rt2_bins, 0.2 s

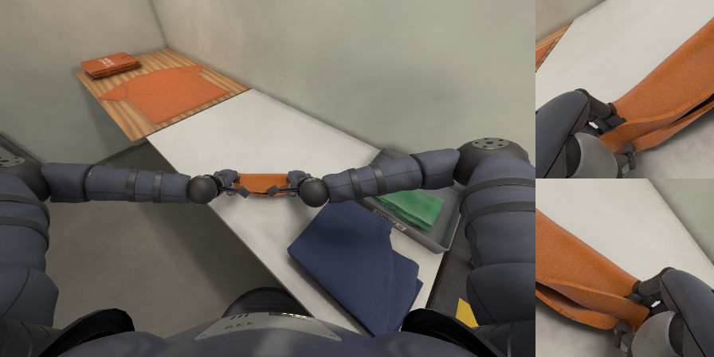R 499 -85 16, 12 6 -99, 99 4 12, 4, tips 18 46 117, 21 64 123, 4 66 123, -13 69 122, -27 71 109. L 502 122 17, 11 -7 -99, -98 14 -12, 5, tips 18 -46 118, 20 -64 123, 4 -68 123, -12 -69 122, -28 -71 109. Base. Head 0 52. Camera 125 0 564, 62 0 -78, 0 -100 0

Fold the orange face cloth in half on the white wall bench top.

0 130 129 128 128 126 128 255 127 124 131 128 129 129 128 127 129 128 126 128 128 125 128 130 128 128 128 124 130 255 127 131 130 128 127 129 128 129 129 128 131 128 128 131 128 128 128 128 128 128
